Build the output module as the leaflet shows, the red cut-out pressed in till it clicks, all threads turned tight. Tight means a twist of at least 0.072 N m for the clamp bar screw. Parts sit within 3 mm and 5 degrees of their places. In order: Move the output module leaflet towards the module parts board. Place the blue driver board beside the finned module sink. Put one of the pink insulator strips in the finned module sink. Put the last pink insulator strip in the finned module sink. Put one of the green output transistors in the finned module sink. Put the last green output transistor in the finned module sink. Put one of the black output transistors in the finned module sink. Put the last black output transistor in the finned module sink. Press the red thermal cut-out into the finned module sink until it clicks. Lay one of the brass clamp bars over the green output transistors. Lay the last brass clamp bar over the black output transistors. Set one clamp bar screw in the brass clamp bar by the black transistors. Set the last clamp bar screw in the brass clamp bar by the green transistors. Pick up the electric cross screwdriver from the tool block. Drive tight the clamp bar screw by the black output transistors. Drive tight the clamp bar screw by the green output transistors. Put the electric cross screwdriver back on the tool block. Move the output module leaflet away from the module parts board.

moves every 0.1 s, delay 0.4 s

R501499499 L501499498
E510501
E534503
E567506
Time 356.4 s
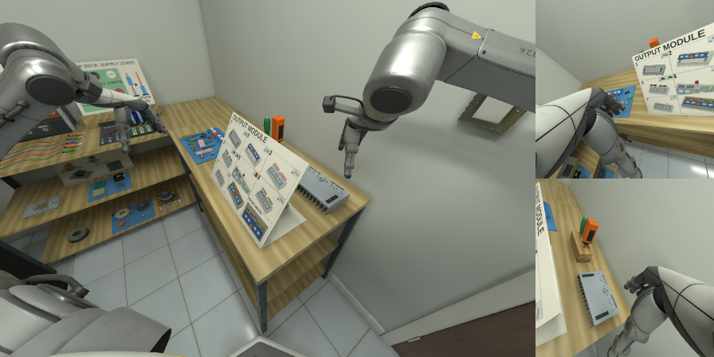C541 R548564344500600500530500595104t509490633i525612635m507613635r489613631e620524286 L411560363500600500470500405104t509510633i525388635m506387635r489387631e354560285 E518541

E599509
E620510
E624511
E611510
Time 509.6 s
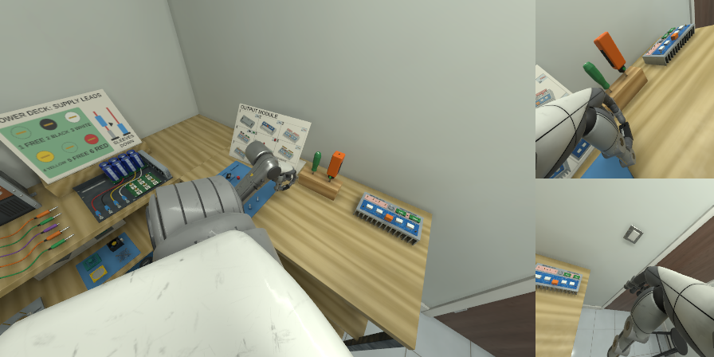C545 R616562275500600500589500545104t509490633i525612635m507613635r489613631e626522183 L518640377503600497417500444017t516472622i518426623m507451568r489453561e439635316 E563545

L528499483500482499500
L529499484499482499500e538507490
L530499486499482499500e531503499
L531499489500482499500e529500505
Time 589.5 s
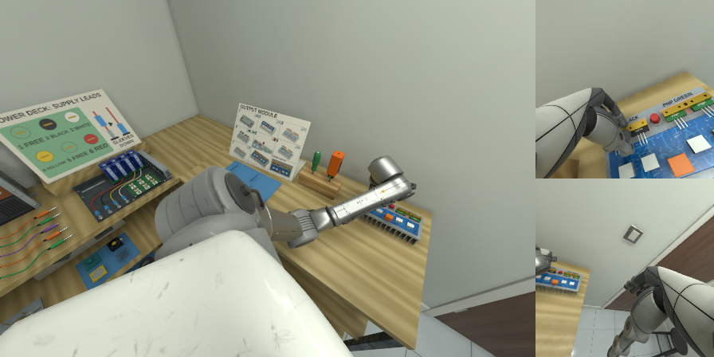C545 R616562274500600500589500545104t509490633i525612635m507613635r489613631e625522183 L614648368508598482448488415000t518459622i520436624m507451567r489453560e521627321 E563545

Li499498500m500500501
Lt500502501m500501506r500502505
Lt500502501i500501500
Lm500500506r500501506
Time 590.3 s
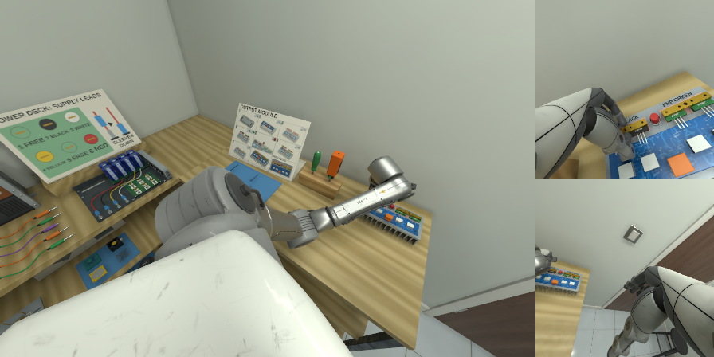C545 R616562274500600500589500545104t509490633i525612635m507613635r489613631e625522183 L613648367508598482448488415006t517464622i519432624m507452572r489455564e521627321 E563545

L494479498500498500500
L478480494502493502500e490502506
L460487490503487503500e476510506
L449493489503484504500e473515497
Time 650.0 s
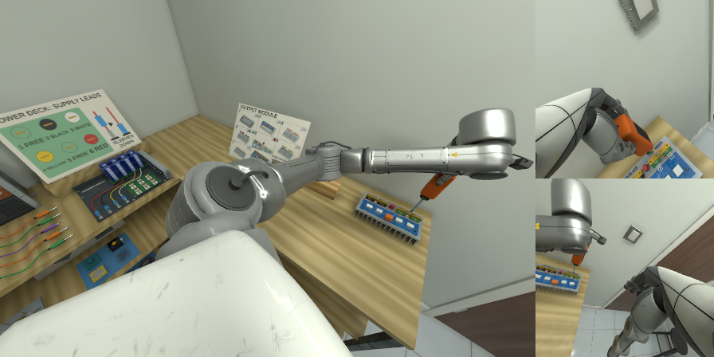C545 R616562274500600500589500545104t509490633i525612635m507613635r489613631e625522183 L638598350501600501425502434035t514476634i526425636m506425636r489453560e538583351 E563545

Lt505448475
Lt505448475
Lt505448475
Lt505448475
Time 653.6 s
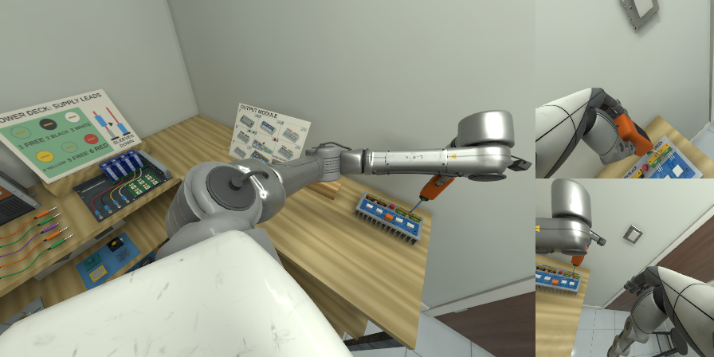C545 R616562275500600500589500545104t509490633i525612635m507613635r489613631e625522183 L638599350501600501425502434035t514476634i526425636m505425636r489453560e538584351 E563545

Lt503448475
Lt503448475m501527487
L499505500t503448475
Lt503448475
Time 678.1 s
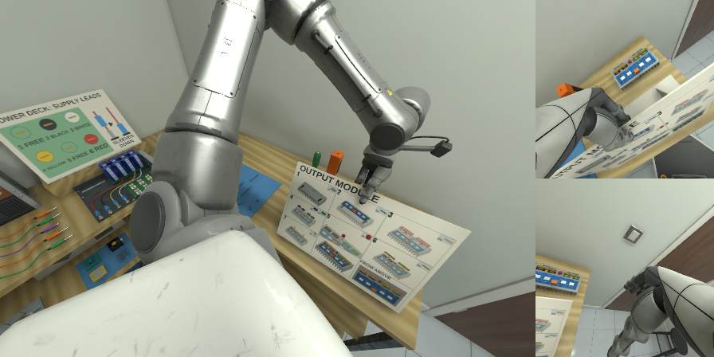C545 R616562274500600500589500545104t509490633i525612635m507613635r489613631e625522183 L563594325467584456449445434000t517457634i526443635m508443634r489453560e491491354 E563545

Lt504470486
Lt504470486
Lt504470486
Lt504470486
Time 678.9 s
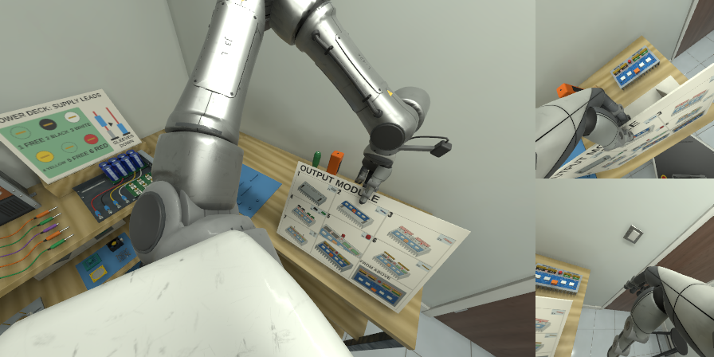C545 R616562274500600500589500545104t509490633i525612635m507613635r489613631e625522183 L563594325467584456449445434000t517456634i526443635m508443635r489453560e491492354 E563545

Lt504471486
L500500500t504471486
L501504501t505470485e505506502
L502506503t505470485e506509504
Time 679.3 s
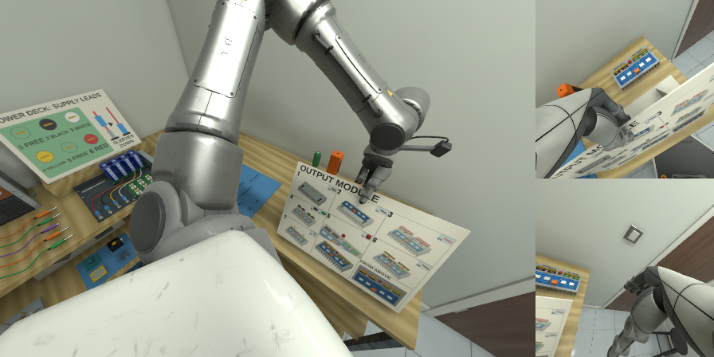C545 R616562275500600500589500545104t509490633i525612635m507613635r489613631e625522183 L563594325467584456449445434000t517456634i526443635m508443635r489453560e491492354 E563545

L503507504t505470486e507509505
L503507504t505470486e507508505
L503507503t505470485e506509504
L503505504t505470485e506509504
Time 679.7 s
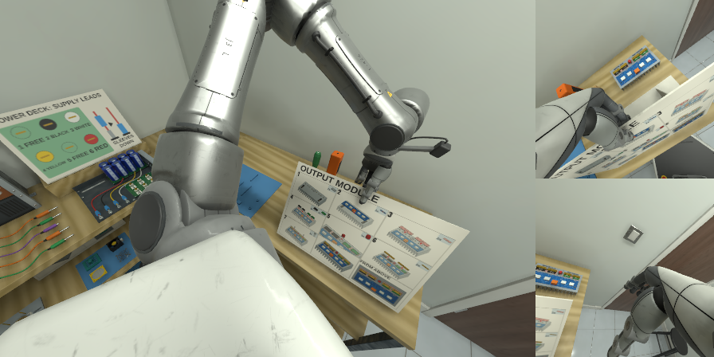C545 R616562275500600500589500545104t509490633i525612635m507613635r489613631e626522183 L563595326467584456449445434000t517456634i526443635m508443635r489453560e492492354 E563545

L504504506501499499500t505470485e505508503
L505503507t505470485e505507503
L505504507501500499500t505471486i496514494e505507503
L505503506502500499500t505471486m498512494e505507503
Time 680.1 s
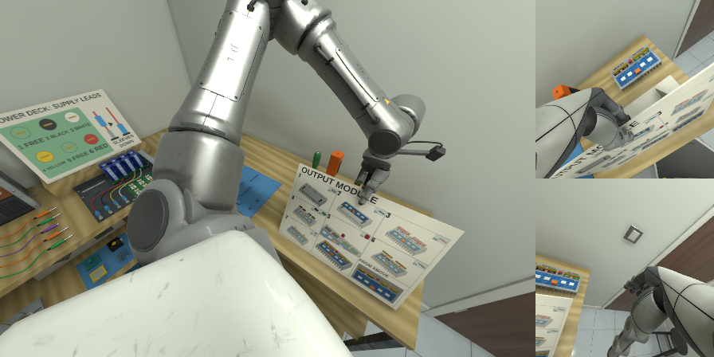C545 R616562274500600500589500545104t509490633i525612635m507613635r489613631e625522183 L565599328467583456449445434000t517456634i526443635m508443635r489453560e494496356 E563545

L504503505t505471486
L503502504501500499500t505471486
L501501502t505471486
L500500500t505471486
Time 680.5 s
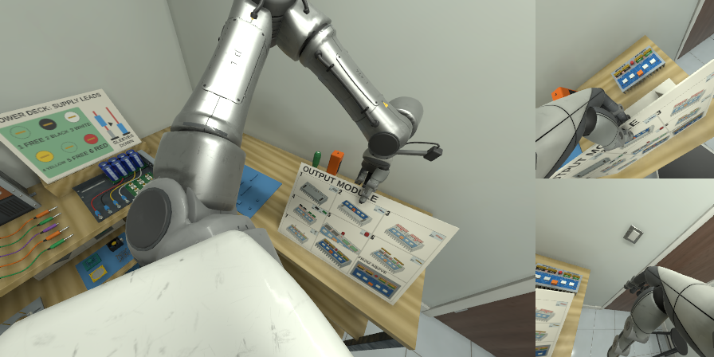C545 R616562274500600500589500545104t509490633i525612635m507613635r489613631e625522183 L567601331468584457449446433000t517456634i526442635m508443634r489453560e495499357 E563545

Lt505471486
Lt505471486
Lt505471485
L499499499t505471485
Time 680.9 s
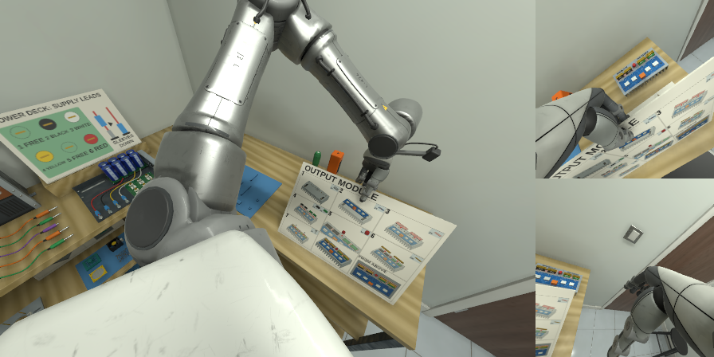C545 R616562274500600500589500545104t509490633i525612635m507613635r489613631e625522183 L569602333468585459449448432000t518456634i527442635m507443635r489453560e496500358 E563545

L499500499t502485494i498508497m499506497
Lt500500501i500501500m500501500
Lt500501500i500499500m500499500
hold
Lt500500499i500499499m500499499
Li500499500m500499500
Lt499505500i500495500m500495500
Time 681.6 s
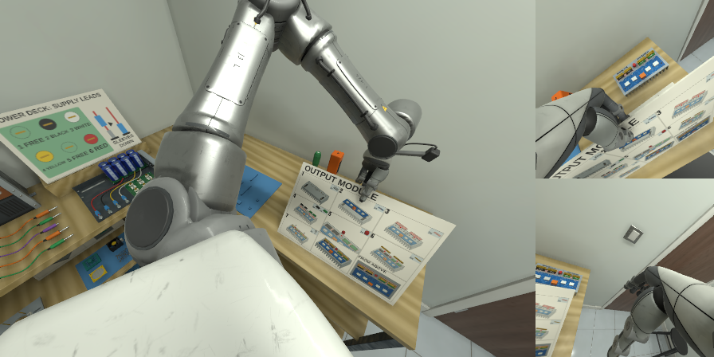C545 R616562274500600500589500545104t509490633i525612635m507613635r489613631e625522183 L569603334469585459449448432000t517457634i527442636m506442635r489453560e496500358 E563545

Lt499508500i499491500m500491500r500502505
Lt498511500i499488499m500487499
Lt498511500i499489500m500489500r500501506
Lt498511500i499490500m500490500r500501506
Lt498510500i500492500m500492501
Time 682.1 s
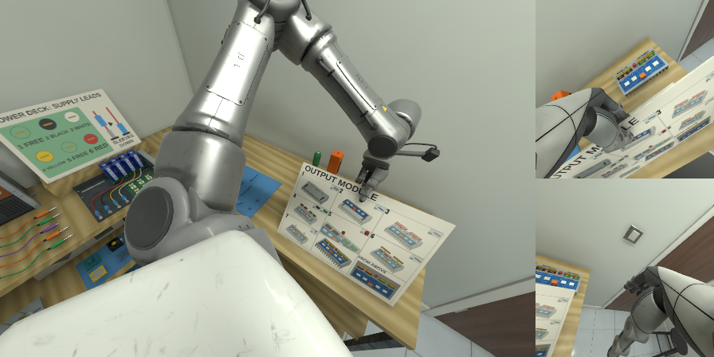C545 R616562274500600500589500545104t509490633i525612635m507613635r489613631e625522183 L569603334469585459449448432005t517459634i527438636m507438635r489453560e496500358 E563545

Lr500501503
Li500497500
hold
Lr500500501
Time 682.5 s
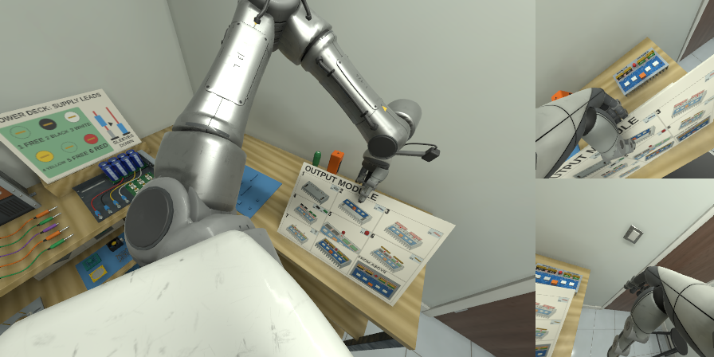C545 R616562275500600500589500545104t509490633i525612635m507613635r489613631e625522183 L569603334469585458449448432032t515473634i526424635m507424635r489455568e496500358 E563545

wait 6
L501494500
L503486504501500499500e498500501
L505476507502500498500
L507467509503500498500
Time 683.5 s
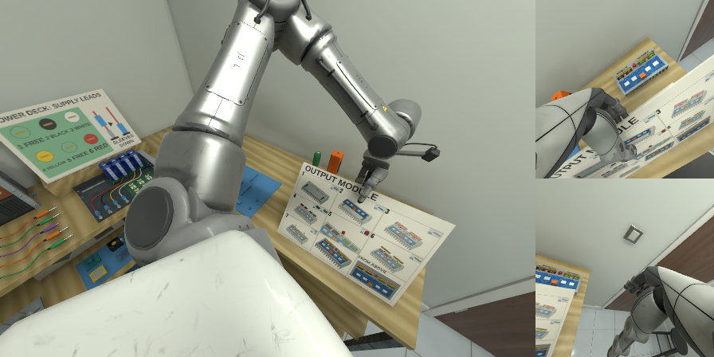C545 R616562275500600500589500545104t509490633i525612635m507613635r489613631e625522183 L569603334469585458449448432045t514479634i526419635m507419635r489456571e496500358 E563545

L507461509503501498500
L506459507503501498500
L503462504503500498500
L502466502e494494497
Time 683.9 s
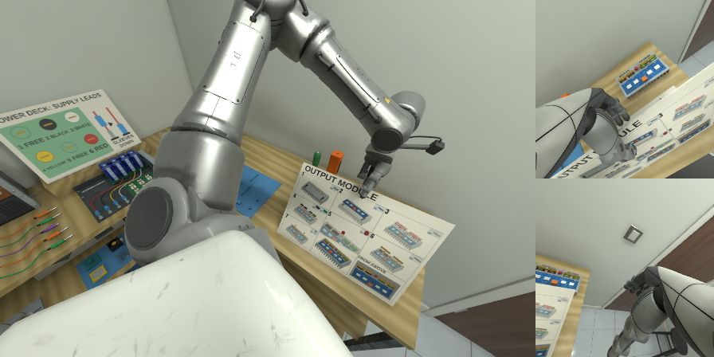C545 R616562274500600500589500545104t509490633i525612635m507613635r489613631e625522183 L571597336470586460448450431045t514479634i526419635m507419635r489456571e493499358 E563545

L500474500502500499500
L500481499
L500488499
hold
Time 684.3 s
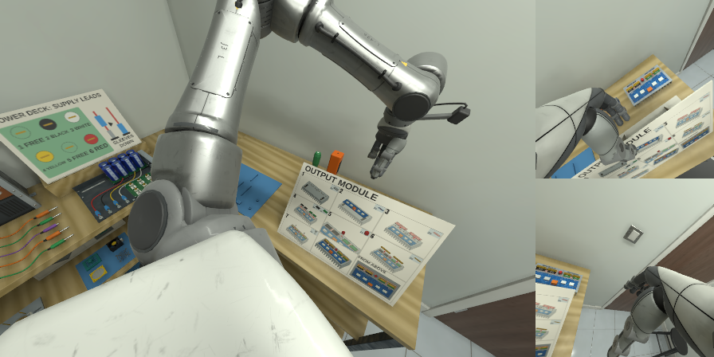C545 R616562275500600500589500545104t509490633i525612635m507613635r489613631e625522183 L573581339473589463446454429045t514479634i526419635m507419635r489456571e489494356 E563545

hold
hold
hold
hold
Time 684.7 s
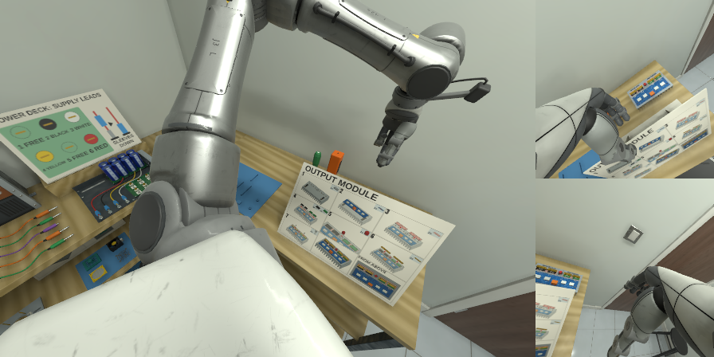C545 R616562275500600500589500545104t509490633i525612635m507613635r489613631e626522183 L574572340474590465446456428045t514479634i526419635m507419635r489456571e487492355 E563545

hold
hold
L499499499
hold
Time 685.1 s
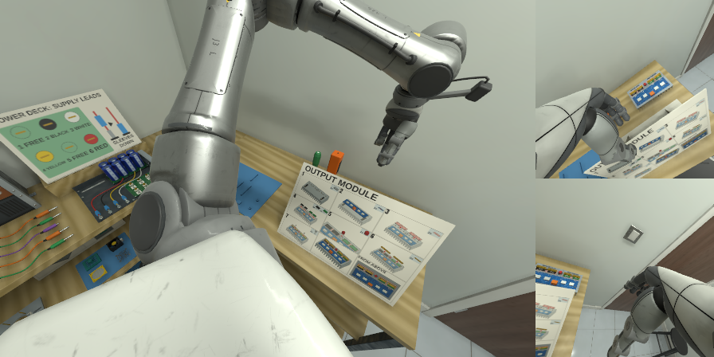C545 R616562275500600500589500545104t509490633i525612635m507613635r489613631e625522183 L574572340474590465446456428045t514479634i526419635m507419635r489456571e487492355 E563545

hold
hold
hold
hold
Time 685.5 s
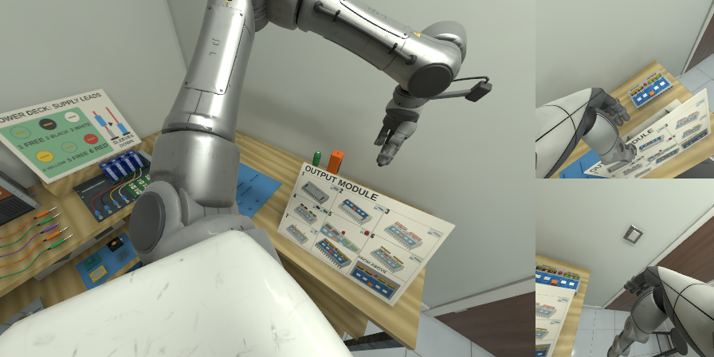C545 R616562275500600500589500545104t509490633i525612635m507613635r489613631e625522183 L574572340474590465446456428045t514479634i526419635m507419635r489456571e487492355 E563545

done
